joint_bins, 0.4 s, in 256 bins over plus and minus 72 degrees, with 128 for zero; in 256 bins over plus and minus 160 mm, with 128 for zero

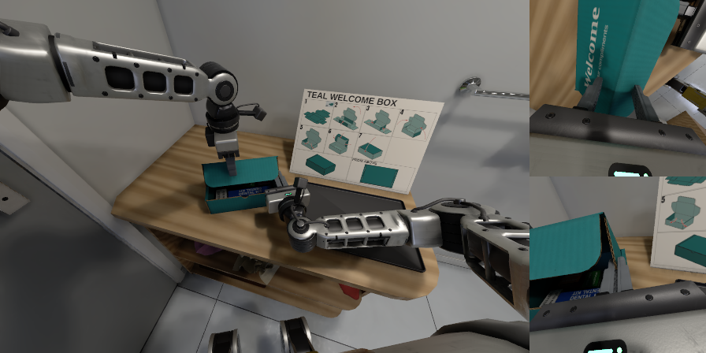R joints 45 38 -92 113 -41 -75 99, 494 -106 101, 99 6 -11, 7 -100 3, 2. L joints 108 11 -115 81 108 -71 -23, 492 26 168, 7 0 -100, -100 -5 -7, 51. Torso joints 397. Base. Head -8 46. Camera 120 -12 491, 69 -10 -72, -14 -99 0

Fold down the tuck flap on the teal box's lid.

128 128 128 128 128 128 128 0 132 128 120 144 102 144 152 70 128 128 128 128 128 128
